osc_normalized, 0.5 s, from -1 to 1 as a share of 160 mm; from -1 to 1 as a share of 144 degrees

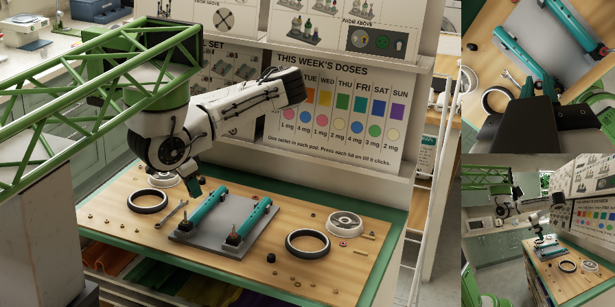R 630 83 128, 27 -18 -94, -58 -82 -1, 21. Base. Camera -693 -661 1059, 80 38 -47, 43 -90 1

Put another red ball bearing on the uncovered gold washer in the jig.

[-0.317, -0.046, 0.049, 0.000, -0.001, -0.026, 0.99, 0.000, 0.000, 0.000]
